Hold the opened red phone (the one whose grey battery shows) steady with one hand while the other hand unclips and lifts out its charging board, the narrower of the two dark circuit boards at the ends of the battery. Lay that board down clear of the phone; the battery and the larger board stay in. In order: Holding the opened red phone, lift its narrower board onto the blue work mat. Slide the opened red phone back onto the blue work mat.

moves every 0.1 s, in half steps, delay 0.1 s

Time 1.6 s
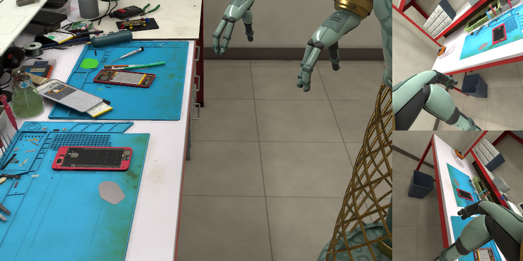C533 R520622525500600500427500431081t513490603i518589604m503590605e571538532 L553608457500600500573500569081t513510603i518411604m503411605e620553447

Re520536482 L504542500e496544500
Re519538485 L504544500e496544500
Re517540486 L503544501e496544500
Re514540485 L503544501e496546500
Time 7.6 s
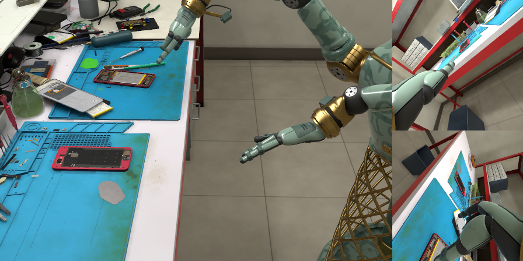C533 R478637543453587515462495408057t513491604i513585605m505537562e555595536 L538660458470595496592530526023t547413562i522383585m503371586e620607440

R434544529513480527500 L477510504495524515500
R442546527512482525500 L480508502495524515500
R452544521509486520500 L482508501494520513500
R466538513507490512500 L484508500496514509500
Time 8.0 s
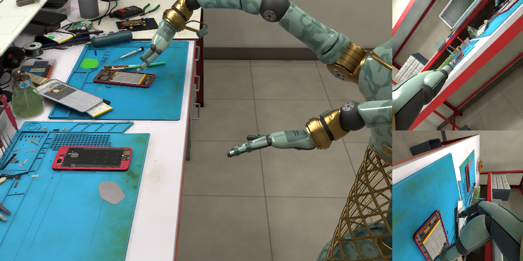C533 R463646550436576515476499403057t513491604i513585605m505537562e545607545 L532662459460591498591540508023t547413562i522383585m503371586e618612437

R481532507 L485506502499508505500
R495520503 L490504503499504503500
R503508501
hold
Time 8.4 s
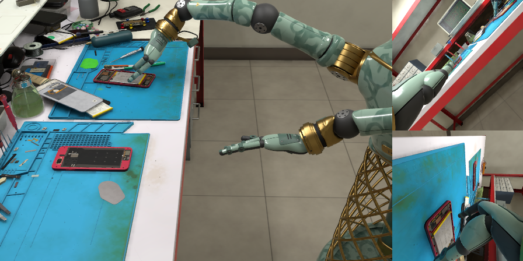C533 R458652552434573514480500402057t513491604i513585605m505537562e540615549 L529663460457590499590543502023t547413562i522383585m503371586e616616436

hold
L502500499
hold
hold
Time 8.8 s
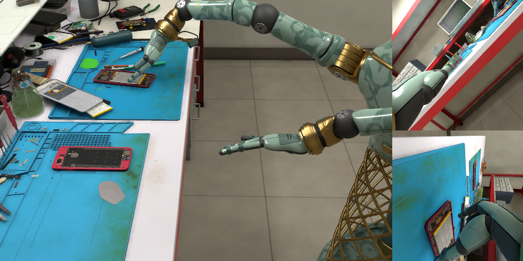C533 R458652551433573514479500402057t513491604i513585605m505537562e540616549 L529663460456590499590544502023t547413562i522383585m503371586e616616436

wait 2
R508498498 L507500500
R511498498
hold
R506498499
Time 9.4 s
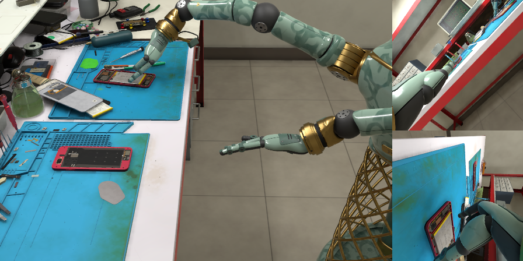C533 R458652551434573514479500402057t513491604i513585605m505537562e540615549 L529663460456590499590544502023t547413562i522383585m503371586e617616436

hold
hold
R507508496
R509514495
R507516496
